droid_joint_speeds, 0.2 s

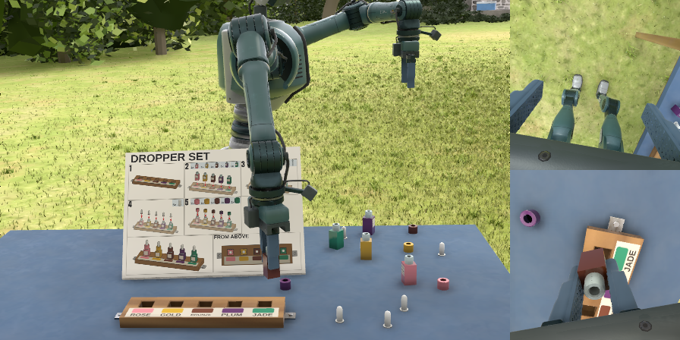R joints 5 109 -86 70 -13 40 -103, 82 -736 110, 0 0 -100, 40 -91 1, 25. L joints 108 23 -95 91 -73 92 -112, 461 62 351, 0 0 -100, 0 -100 0, 110. Torso joints 475. Base. Camera 169 -1948 612, -9 96 -25, 100 8 -4

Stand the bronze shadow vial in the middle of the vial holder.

[0.47, -0.17, -1.15, -0.32, 1.01, 0.07, -0.16, 0.86, 0.00, 0.00, 0.00, 0.00, 0.00, 0.00, 0.00, 0.00, 0.000, 0.000, 0.000, 0.00]
